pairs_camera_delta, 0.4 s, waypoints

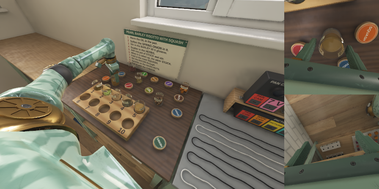R 422 779 46, 1 71 71, -77 -44 46, 110. L -188 -116 728, 1 70 71, -58 -58 57, 72. Base. Head 40 45. Camera 1311, 0 -71 -71

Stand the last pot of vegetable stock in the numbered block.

R: position x=+0 y=+0 z=+0 | L: position x=+0 y=+1 z=+2 grip=-32 | base forward=+0 left=+0 turn_left=+0.0
